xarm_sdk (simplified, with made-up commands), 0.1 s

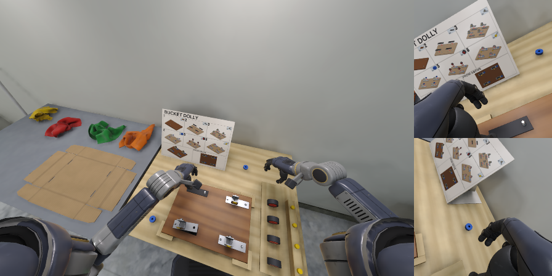R 413 -310 157, 0 1 -100, 91 42 0, 54, tips 15 13 125, 24 81 126, 6 81 125, -10 40 66, -22 39 60. L 393 66 142, -3 -18 -98, -98 18 -1, 51, tips 15 -14 124, 24 -80 126, 7 -80 125, -10 -40 66, -21 -39 59. Base. Head 0 49. Camera 121 -4 757, 65 0 -76, 0 -100 0
right.set_servo_cartesian([412.8, -309.5, 157.5, 179.9, -0.5, 115.0])
right.set_gripper_position(474)
right.move_thumb(14.7, 12.5, 124.6)
right.move_index(24.1, 81.0, 125.8)
right.move_middle(6.3, 81.2, 125.5)
right.move_ring(-9.8, 40.3, 66.2)
right.move_little(-21.7, 39.2, 59.5)
left.set_servo_cartesian([393.0, 65.9, 141.9, -179.7, -10.4, -100.3])
left.set_gripper_position(452)
left.move_thumb(15.2, -13.5, 124.3)
left.move_index(23.6, -79.5, 125.6)
left.move_middle(6.6, -79.7, 125.3)
left.move_ring(-9.7, -40.4, 66.1)
left.move_little(-21.0, -39.4, 59.4)
base.move(0.0, 0.0, 0.0)
head.move(0.1, 48.7)

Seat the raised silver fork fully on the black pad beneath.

right.set_servo_cartesian([407.7, -308.2, 160.4, 179.6, -0.2, 115.0])
right.set_gripper_position(477)
right.move_thumb(14.9, 12.8, 124.7)
right.move_index(24.1, 81.2, 125.8)
right.move_middle(6.3, 81.4, 125.5)
right.move_little(-21.5, 39.2, 59.6)
left.set_servo_cartesian([388.1, 67.4, 144.3, -179.4, -10.4, -100.4])
left.set_gripper_position(454)
left.move_thumb(15.3, -13.6, 124.3)
left.move_index(23.6, -79.2, 125.6)
left.move_middle(6.7, -79.8, 125.3)
left.move_ring(-9.7, -40.3, 65.3)
left.move_little(-21.4, -39.7, 59.0)
base.move(-38.9, 11.3, -0.1)
head.move(0.0, 48.6)
